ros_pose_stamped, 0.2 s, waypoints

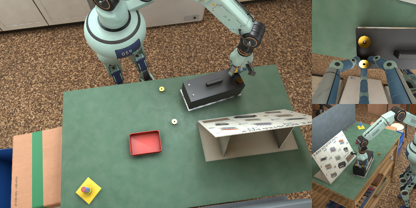R 521 345 121, 0 1 -100, -68 -74 -1, 22, tips 0 -19 148, 16 9 148, -16 9 148. Base. Camera 850 -241 1097, -35 18 -92, 51 86 -3
pose: {position: {x: 0.5212, y: 0.3452, z: 0.1207}, orientation: {x: -0.932, y: 0.363, z: 0.002, w: 0.006}}
gripper: {position: 0.0216}
thumb: {thumb_x: 0.0000, thumb_y: -0.0192, thumb_z: 0.1476}
index: {index_x: 0.0165, index_y: 0.0091, index_z: 0.1478}
middle: {middle_x: -0.0160, middle_y: 0.0093, middle_z: 0.1477}
base: {forward: 0.0000, left: 0.0000, turn_left: 0.000}

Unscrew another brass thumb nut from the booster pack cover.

pose: {position: {x: 0.5212, y: 0.3450, z: 0.1205}, orientation: {x: -0.931, y: 0.365, z: 0.002, w: 0.006}}
gripper: {position: 0.0060}
thumb: {thumb_x: 0.0000, thumb_y: -0.0122, thumb_z: 0.1436}
index: {index_x: 0.0075, index_y: 0.0041, index_z: 0.1428}
middle: {middle_x: -0.0080, middle_y: 0.0043, middle_z: 0.1427}
base: {forward: 0.0000, left: 0.0001, turn_left: 0.000}
